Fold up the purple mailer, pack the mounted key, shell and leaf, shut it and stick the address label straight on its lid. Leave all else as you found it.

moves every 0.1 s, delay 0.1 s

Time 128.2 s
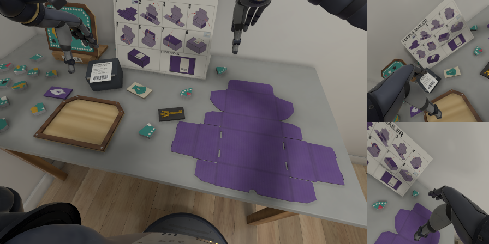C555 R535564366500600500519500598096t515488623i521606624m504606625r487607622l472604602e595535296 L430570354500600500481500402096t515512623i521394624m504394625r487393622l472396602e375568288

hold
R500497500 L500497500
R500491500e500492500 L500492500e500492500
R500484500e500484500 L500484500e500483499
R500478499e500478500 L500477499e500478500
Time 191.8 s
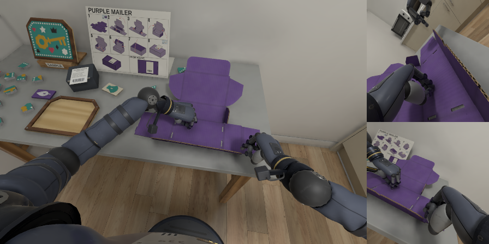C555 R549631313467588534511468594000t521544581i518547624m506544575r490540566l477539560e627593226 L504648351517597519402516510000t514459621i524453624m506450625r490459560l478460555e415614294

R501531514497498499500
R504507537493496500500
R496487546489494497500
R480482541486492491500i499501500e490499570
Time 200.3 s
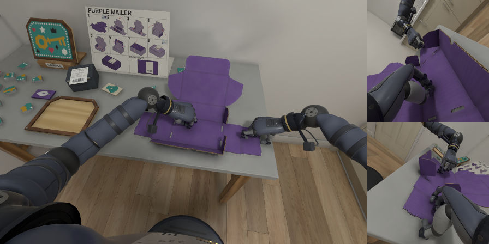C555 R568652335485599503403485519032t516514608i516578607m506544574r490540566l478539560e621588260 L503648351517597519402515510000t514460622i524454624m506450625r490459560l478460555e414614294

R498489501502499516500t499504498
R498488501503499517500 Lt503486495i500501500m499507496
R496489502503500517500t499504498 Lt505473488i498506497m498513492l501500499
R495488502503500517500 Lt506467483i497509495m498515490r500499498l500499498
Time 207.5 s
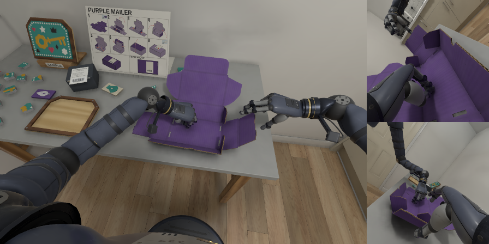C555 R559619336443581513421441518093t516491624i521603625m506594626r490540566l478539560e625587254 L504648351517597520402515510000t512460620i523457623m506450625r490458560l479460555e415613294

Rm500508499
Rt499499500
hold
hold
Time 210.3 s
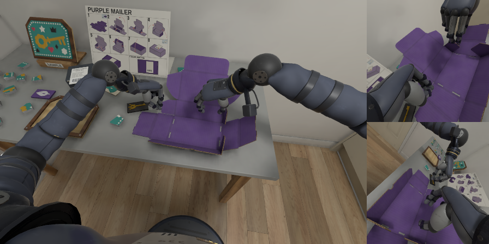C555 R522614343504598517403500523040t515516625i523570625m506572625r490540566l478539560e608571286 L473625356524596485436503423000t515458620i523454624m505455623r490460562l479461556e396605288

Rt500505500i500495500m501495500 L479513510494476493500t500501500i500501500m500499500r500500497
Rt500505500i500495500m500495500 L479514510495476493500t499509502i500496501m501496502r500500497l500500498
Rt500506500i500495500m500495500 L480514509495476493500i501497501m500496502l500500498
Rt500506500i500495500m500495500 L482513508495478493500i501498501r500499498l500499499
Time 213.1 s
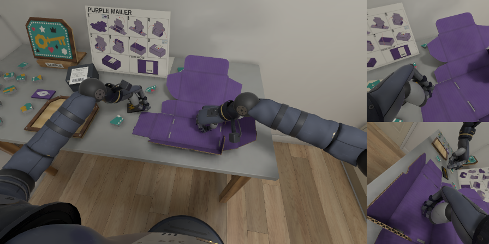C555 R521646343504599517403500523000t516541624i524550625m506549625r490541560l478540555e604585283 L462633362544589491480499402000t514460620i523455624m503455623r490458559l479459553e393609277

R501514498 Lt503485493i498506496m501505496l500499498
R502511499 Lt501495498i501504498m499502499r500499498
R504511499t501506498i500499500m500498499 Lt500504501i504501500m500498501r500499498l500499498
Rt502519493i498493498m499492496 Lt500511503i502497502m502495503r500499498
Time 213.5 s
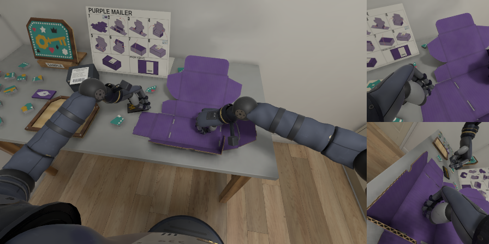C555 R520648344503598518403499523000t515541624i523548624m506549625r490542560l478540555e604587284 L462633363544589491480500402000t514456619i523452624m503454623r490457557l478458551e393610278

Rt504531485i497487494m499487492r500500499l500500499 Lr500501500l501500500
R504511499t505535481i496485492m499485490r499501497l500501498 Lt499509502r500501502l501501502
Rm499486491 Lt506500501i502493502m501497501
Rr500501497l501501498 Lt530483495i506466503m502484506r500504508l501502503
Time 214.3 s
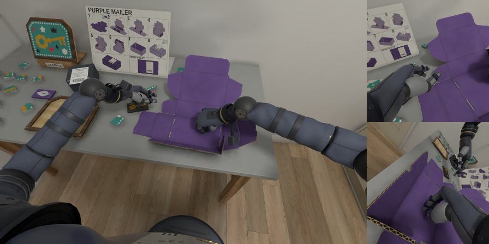C555 R520648344503598518403499523000t514544623i522547624m506547624r490543557l478542551e604587283 L462633363544589491480500402037t564430602i531377616m507379627r488438613l478457586e393609278

Rt505531482m498488492r499501499 Lt492477479i497486486m498484486r497440478l484437491
Lt494492494i496502502m500499499r500480485l495471484
Rt505530481i498488493m497489492 Lt497507507i490529522m499526514r501510507l500494496
Rt505529481 Lt493523513i489563531m500578513r503560520l505526513
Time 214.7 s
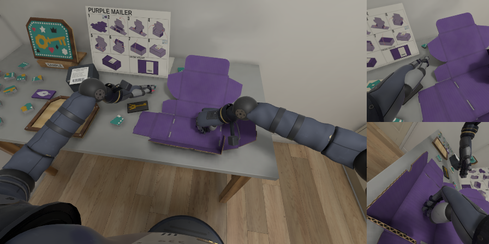C555 R520648344503598518403499523000t514543623i522548624m507548624r490543556l478542551e604587283 L462633363544589491480500402028t559399574i526360601m504352608r483357600l459382590e393609278

Ri499488494m496490493 Lt482537512i494581520m501599477r506595493l513567505
Rt506531481i502490495 Lt470546501i498566505m502573454r506584460l517575475
Rt506531481i503492495 Lt474536495m502531459r503544452l512550457
Rt505530481m497492494 Lt481522494l507516468
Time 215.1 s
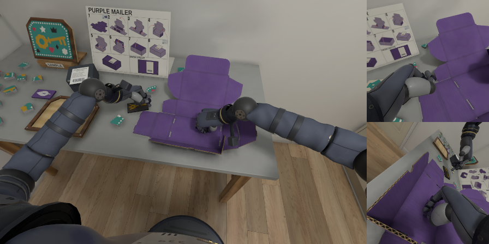C555 R521649344503598518403499523000t514542622i522546623m508547623r489543556l478542551e604587283 L462633363544589491480500402000t535439586i517444627m505454586r489457587l472456584e393609278

Rt503526483i498496497m496494496 Lt491509496i500505499m501502493r501502491l503502489
Rt503524484i498496498m495494496 L501500501i500503499m500500495r500500494l501500495
Rt502515491i499500501m496497499r500501498l500501498 L504506516496500499500t498501499i500502499
Rt501494502i501505503m500502502 L508514536490500499500t499501499r500499496
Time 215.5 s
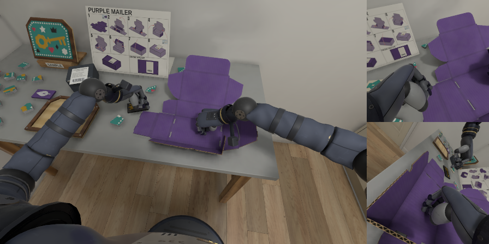C555 R521649343503598517403499523000t515560611i523543620m504544620r489543556l478542551e604587283 L462634363544589490480499402000t522455581i517452625m506456575r490460568l478462561e393609278

Rt499482509i503509505m500507505r500501498 L512517548487500499500
Rt499479510i504512506m501509506 L513518550486500499500
Rm501507504r500499502l501499502 L522517537489500500500
Rt499483507i505512505m501505502r500498504l501498503 L533515520493500500500i500498501
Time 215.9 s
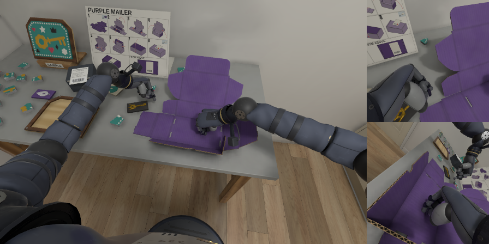C555 R521649343503598517403499523000t515553614i523543622m504549625r490544554l477543549e603587283 L467641382546584473480480404000t522456580i518454624m506456574r490460566l478461559e408608296

Rr500498505l501498504 L527511495499499500500
Ri505511505 L510505472506499499500
Rt498485506l501499502 L498500465513500497500
Rr500500501 L495497471518500496500
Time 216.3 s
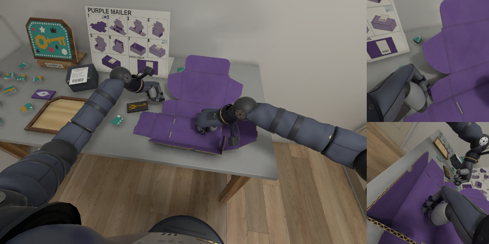C555 R520649343503598517403499523000t515552615i523543623m504549624r490542559l478541553e603587283 L475644377547585475480483404000t521456580i517452625m506456574r490460566l478461559e413610297

Ri505511504l501500501 L499494475520500497500
Rt497487505r500500501 L504490474520500498500
L513487476520500501500
L522485481520499504500
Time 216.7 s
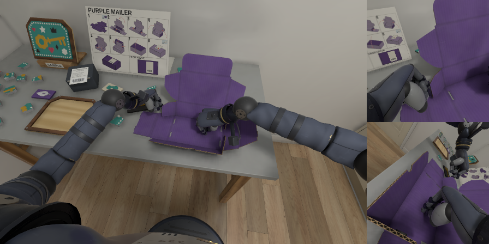C555 R521649343504598517403500523000t515551615i523543623m504549624r490542560l479540554e603587283 L476640366550587502480514403000t521456580i517451625m506456574r490460566l478461559e402616279

L528487489519499505500i500501499
L530491496519500505500
Rt497488505i505510504 L531498503517505505500i499501500
Rt496488504 L530504509515512506500
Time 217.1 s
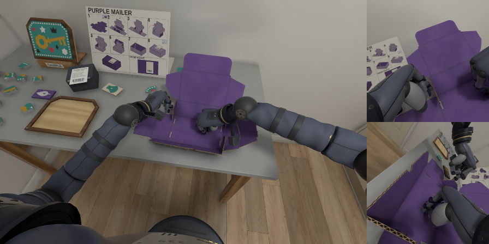C555 R521649344504598517403500523000t515551615i523543623m504549624r490542560l479540554e603587283 L488635363543586528477540411000t521456580i518454624m506456574r490460566l478461559e409624270

L527512516513515506500
Rm500504502 L523519521512514505500i499498501
Rt496489504 L514516516509509503500
L505507507
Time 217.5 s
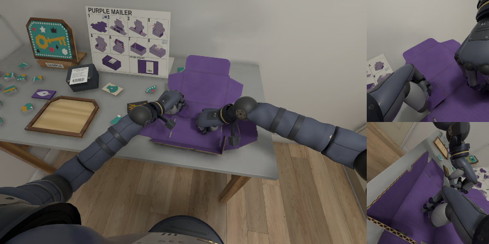C555 R521649344504598517403500523000t514550615i523543623m504548624r490542560l479540554e603587283 L499640369542583536457553427000t521456580i517453624m506456574r490460566l478461559e412622278

Rt496490504 L501502502500501500500
L499500501i499498501
Ri505510503 L493494495496496498500
L485486486491490496500
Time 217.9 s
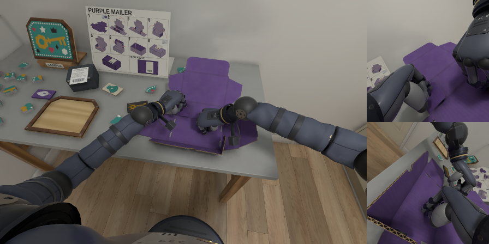C555 R521649344504598517403500523000t514550614i523543623m504548624r490542560l479540554e603587283 L499640370543583536456554428000t521456580i517452624m506456574r490460566l478461559e411621280

L477486483487486495500
L472490487486485494500i500501500
Rt496490505 L470498494484489494500
L469505499482494495500
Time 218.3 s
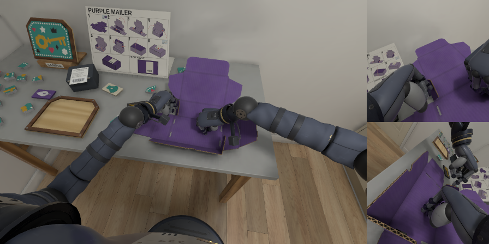C555 R521649344504598517403500523000t514550615i524543623m504548624r490542560l479540554e603587284 L489635363544585529476542412000t521456580i517451625m506456574r490460566l478461559e411625270

Ri505510503 L478505502486498497500
Rm500505502 L491503502
hold
L500501501
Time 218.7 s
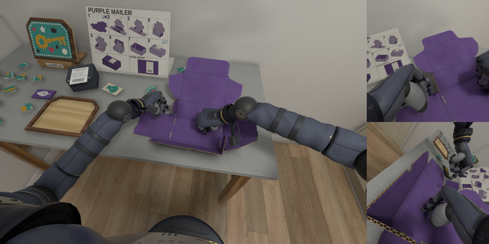C555 R521649344504598517403500523000t514550615i524543623m504548624r490542560l479540554e604587283 L481636362546587516480528406000t521456580i517453624m506456574r490460566l478461559e405621271

Rt495491504
hold
L488496492500501500500
L471490479500503501500
Ri505509503 L467488466500504502500
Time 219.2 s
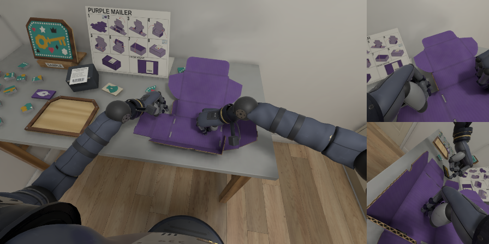C555 R521649344503598517403499523000t514550615i524543623m504548624r490542560l479540554e603587283 L479635361546587516480528406000t521456580i517453624m506456574r490460566l478461559e402620269

L474490457501504502500
L484493452502502501500
L491495449502501501500e482488452
L493503451503501502500e489490449
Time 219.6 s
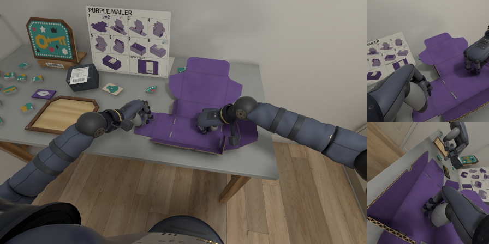C555 R521649344504598517403500523000t514550615i524543623m504548624r490542560l479540554e604587283 L468631343545588516475530408000t521456580i517453624m506456574r490460566l478461559e387611254

Rt495491504 L493513455503501502500e494490448
L496527472e501496462
L500540495e508505485
L504529518498502501500e505508516
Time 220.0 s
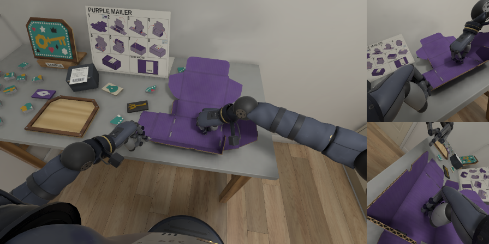C555 R521648344504598518403499523000t514550615i524543623m504549624r490542560l479540554e604587284 L465636325543588519473533409000t521456580i517453624m506456574r490460566l478461559e384607234

Ri505509503 L506503533496503501500
L513487538494505504500
L522485535492506509500i500498501
L531485523491507513500
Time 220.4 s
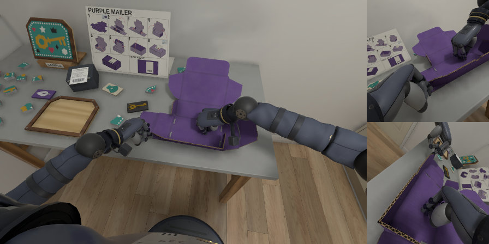C555 R521649344504598517403500523000t514550615i524543623m504549624r490542560l479540554e604587283 L469640337540591511466525409000t521456580i517454624m506456574r490460566l478461559e388612256

L537486508492507515500
L537489491493505514500i499498501
L533494478492503512500
Rt495492503 L526505470490501509500
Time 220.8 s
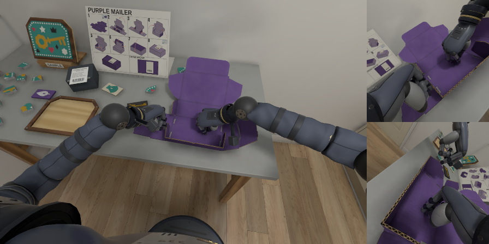C555 R521649344504598517403499523000t514550615i524543623m504549624r490542560l479540554e603587283 L482635338522597498456508411000t521456580i517452625m506456574r490460566l478461559e398616273

L519515467490500507500
L511514476493500504500
L504507490
L500502499
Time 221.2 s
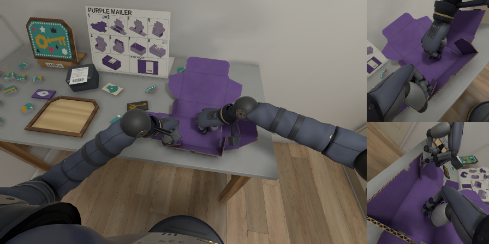C555 R521649344504598517403499523000t514550615i524543623m504549624r490542560l479540554e603587283 L490639325512598485455492411000t521456580i517452625m506456574r490460566l478461559e407620276

hold
L497495511502500499500
L492487523505500497500
L486487529508500496500
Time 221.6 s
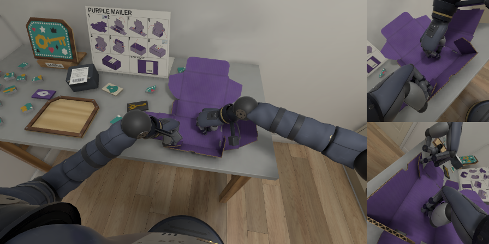C555 R521649344504598518403499523000t514550615i524543623m504549624r490542560l479540554e603587283 L490638326512598486455493411000t521456580i517452624m506456574r490460566l478461559e407620277

L480492530509500495500i500499500
Ri505509503 L474501525508498491500
L469508519507496487500
L476507511505497490500i500498501
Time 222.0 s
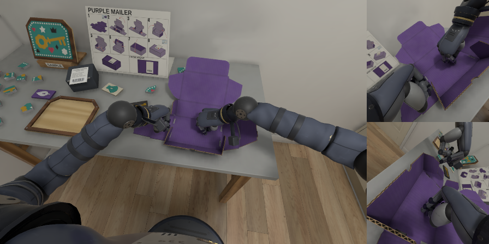C555 R521649344503598517403499523000t514550615i524543623m504549624r490542560l479540554e603587283 L482635338521598498456508410000t521456580i518454624m506456574r490460566l478461559e398616274

L490503504i500498501
L499501502500499499500
hold
hold
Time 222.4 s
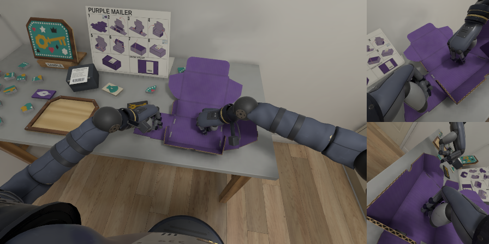C555 R521649344504598517403499523000t514550615i524543623m504549624r490542560l479540554e604587283 L476636341530595503460516410000t521456580i518452625m506456574r490460566l478461559e392613267

hold
L500501501
L500502502
hold
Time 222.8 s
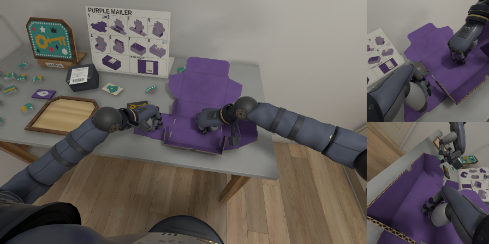C555 R521649344504598517403499523000t514550615i524543623m504549624r490542560l479540554e604587283 L476636341530595503460516410000t521456580i518452625m506456574r490460566l478461559e392613267

hold
L483495507497500496500
L469489512494499491500
L474488515490497484500
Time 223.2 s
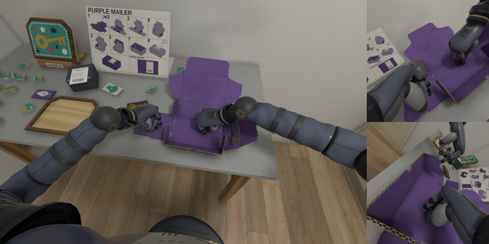C555 R521649344503598518403499523000t514550615i524543623m504549624r490542560l479540554e603587283 L471635343534594501461515409000t521456580i518452625m506456574r490460566l478461559e386608266

L488491515487496479500
L497493514486495477500
Ri505509503 L501494513486495476500
L502495512485496476500e512513500
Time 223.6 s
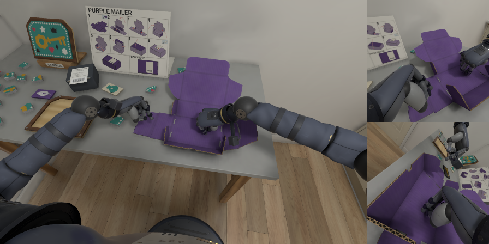C555 R521649344504598517403499523000t514550615i524543623m504549624r490542560l479540554e604587283 L467630347558580489469509405000t521456580i518452625m506456574r490460566l478461559e385606266

L503495512485496476500
L504495511486496476500
L504496511486495477500
L504497511485495477500
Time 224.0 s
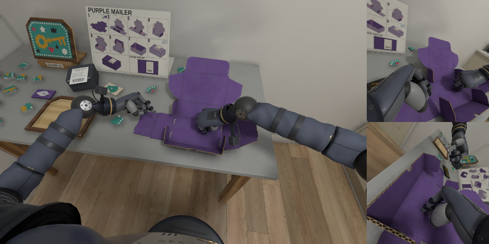C555 R521649344504598517403499523000t514550615i524543623m504549624r490542560l479540554e604587283 L470627352584550478477498403000t521456580i518452625m506456574r490460566l478461559e391612266

L505497510486496478500
L503498507492498486500
hold
hold
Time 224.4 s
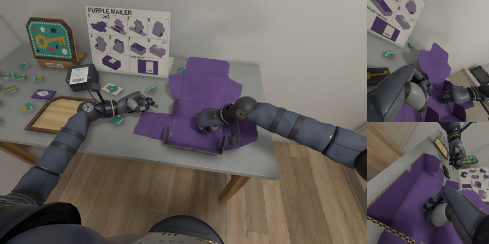C555 R521649344504598517403499523000t514550615i524543623m504549624r490542560l479540554e603587283 L472624355595519477479486403000t521456580i518452625m506456574r490460566l478461559e399619266

hold
Lt500500502i499497501m500500501
Lt499501516i499483504m500499512
Lt496518538i501462504m499490532
Lt494546541i504454501m499461547l501500500
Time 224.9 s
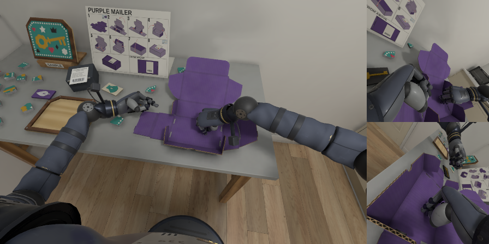C555 R521649344504598517403499523000t514550615i524543623m504549624r490542560l479540554e603587283 L471624356596519477479486403000t521456589i517442627m506457581r490460566l478461559e399619266

Lt495551527i505464498m500441538
Li505481497m501448518
Lt499518498i504488497m501475504
Lt500508498i502493498m501490499
